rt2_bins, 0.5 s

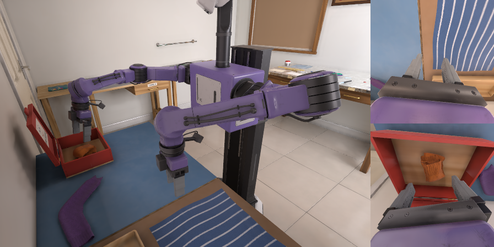R 682 -180 111, 22 2 -97, -35 93 -6, 94. L 451 317 110, 0 0 -100, 6 100 0, 50. Base. Camera 627 748 547, -40 -80 -45, -88 47 -4

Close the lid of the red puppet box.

0 127 128 138 128 123 128 1 128 128 128 128 128 128 119 128 128 128
